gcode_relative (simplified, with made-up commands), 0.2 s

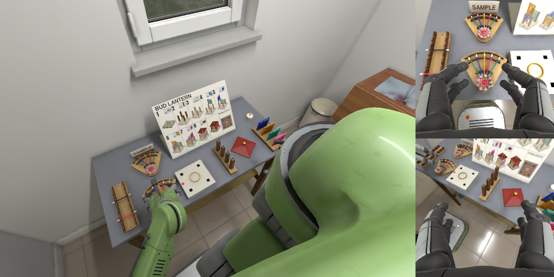R 253 -457 211, 63 35 -69, 48 -88 -1, 126, tips 18 -74 147, 18 74 147, -18 74 147, -18 -74 147. L 420 -46 106, 65 -6 -76, -9 -100 0, 59, tips 18 38 147, 18 -37 147, -18 -39 147, -18 39 147. Base. Camera 92 -43 814, 51 -34 -79, -56 -83 0

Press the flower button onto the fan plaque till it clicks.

T2 G91 G1 X-5.0 Y0.2 Z18.3
